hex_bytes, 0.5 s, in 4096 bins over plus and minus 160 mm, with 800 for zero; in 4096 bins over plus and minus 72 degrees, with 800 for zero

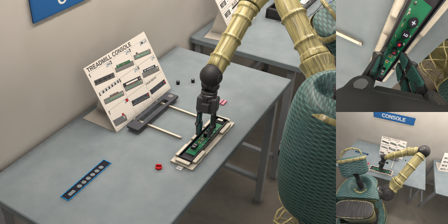R 147 1104 1460, -7 98 -19, 93 0 -36, 34. Base. Camera 1171, 0 57 82, 100 0 0

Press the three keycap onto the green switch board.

A736A558585D7FA9B8B33800800800
